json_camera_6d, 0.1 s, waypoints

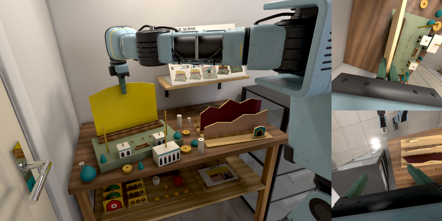R 555 -171 873, 5 91 41, -96 16 -23, 110. L -188 -87 890, 6 91 42, 45 35 -82, 6. Base. Camera 513, -5 -91 -41
{"right": {"position": [0.555, -0.171, 0.873], "rotation": [0.280, 0.383, -0.881, -0.959, 0.162, -0.234], "gripper": 0.110}, "left": {"position": [-0.188, -0.087, 0.890], "rotation": [0.893, -0.239, 0.381, 0.445, 0.349, -0.824], "gripper": 0.006}, "base": [0.000, 0.000, 0.000]}

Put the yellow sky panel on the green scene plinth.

{"right": {"position": [0.555, -0.170, 0.873], "rotation": [0.280, 0.383, -0.880, -0.959, 0.162, -0.234], "gripper": 0.110}, "left": {"position": [-0.187, -0.086, 0.891], "rotation": [0.894, -0.228, 0.386, 0.445, 0.351, -0.824], "gripper": 0.000}, "base": [0.000, 0.000, 0.000]}
